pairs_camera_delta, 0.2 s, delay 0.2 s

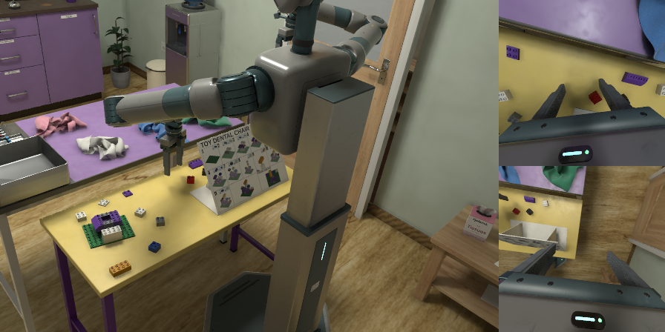R 167 -445 1964, -9 84 54, 72 -32 62, 128. L -325 6 1912, -9 84 53, 41 -45 79, 84. Base. Camera 1134, 9 -84 -54

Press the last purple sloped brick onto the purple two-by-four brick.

R: position x=+0 y=+0 z=+0 rotation rx=+0.1 ry=+0.0 rz=+0.0 | L: position x=+61 y=-37 z=+93 rotation rx=-1.3 ry=+13.9 rz=+9.1 | base forward=+0 left=+0 turn_left=+0.0
